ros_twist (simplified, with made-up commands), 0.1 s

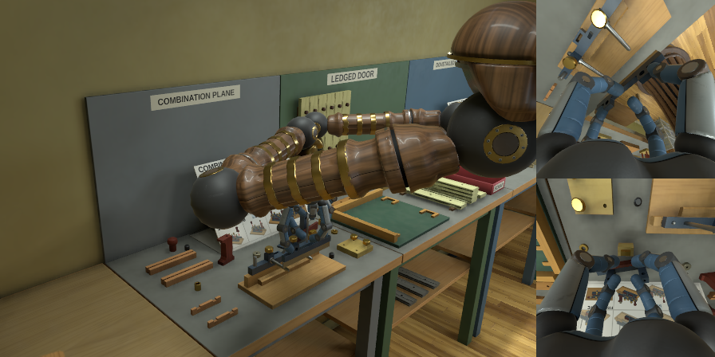R 803 -53 114, 0 0 -100, 60 80 -1, 36, tips 0 -28 178, 28 0 179, 0 28 179, -27 0 179. L 597 139 156, -13 -1 -99, 12 -99 0, 110, tips 0 63 179, 19 0 166, 0 -66 179, -18 0 166. Base. Camera -265 896 728, 76 -55 -33, -58 -81 1

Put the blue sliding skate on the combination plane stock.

right_twist: {linear: {x: 0.000, y: 0.000, z: 0.000}, angular: {x: 0.00, y: 0.00, z: 0.00}}
right_gripper: {position: 0.037}
right_thumb: {thumb_x: 0.000, thumb_y: 0.000, thumb_z: 0.000}
right_index: {index_x: 0.000, index_y: 0.000, index_z: 0.000}
right_middle: {middle_x: 0.000, middle_y: 0.000, middle_z: 0.000}
right_ring: {ring_x: 0.000, ring_y: 0.000, ring_z: 0.000}
left_twist: {linear: {x: 0.002, y: -0.006, z: -0.200}, angular: {x: 0.00, y: 0.00, z: 0.00}}
left_gripper: {position: 0.095}
left_thumb: {thumb_x: 0.000, thumb_y: 0.000, thumb_z: 0.000}
left_index: {index_x: 0.000, index_y: 0.000, index_z: 0.000}
left_middle: {middle_x: 0.000, middle_y: 0.000, middle_z: 0.000}
left_ring: {ring_x: 0.000, ring_y: 0.000, ring_z: 0.000}
cmd_vel: {linear: {x: 0.000, y: 0.000}, angular: {z: 0.00}}
